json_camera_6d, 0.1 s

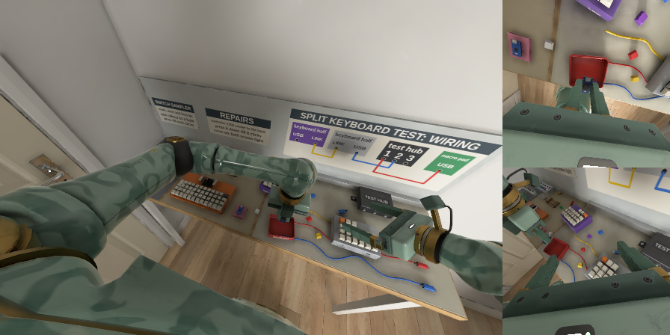R 301 133 456, -42 -12 90, 86 -37 35, 110. L 106 159 545, -1 69 73, 96 21 -18, 17. Base. Head 21 47. Camera 598, 0 -68 -73
{"right": {"position": [0.301, 0.133, 0.456], "rotation": [-0.294, -0.919, -0.261, 0.860, -0.374, 0.348], "gripper": 0.110}, "left": {"position": [0.106, 0.159, 0.545], "rotation": [0.277, -0.695, 0.663, 0.961, 0.207, -0.185], "gripper": 0.017}, "base": [0.000, 0.000, 0.000], "head": [0.363, 0.821]}

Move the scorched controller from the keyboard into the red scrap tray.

{"right": {"position": [0.302, 0.134, 0.456], "rotation": [-0.294, -0.920, -0.261, 0.860, -0.374, 0.348], "gripper": 0.110}, "left": {"position": [0.107, 0.172, 0.557], "rotation": [0.277, -0.695, 0.664, 0.961, 0.208, -0.184], "gripper": 0.009}, "base": [0.000, 0.000, 0.000], "head": [0.362, 0.821]}
